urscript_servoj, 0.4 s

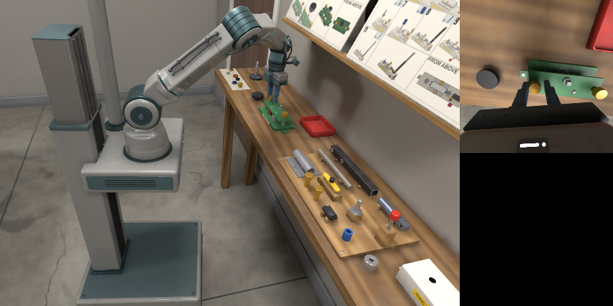R joints -2 47 50 86 -39 65 -143, 538 312 70, 0 -1 -100, 40 -91 1, 32. Torso joints 447. Base. Camera 249 -942 679, 8 81 -58, 100 -6 6
servoj([-0.0418, 0.8251, 0.8726, 1.5084, -0.6789, 1.1403, -2.5033])
rq_move(182)
set_torso([0.447])
set_base([0.000, 0.000, 0.0000])

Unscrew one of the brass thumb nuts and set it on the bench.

servoj([-0.1475, 0.7544, 0.6856, 1.5081, -0.5283, 1.0802, -1.6754])
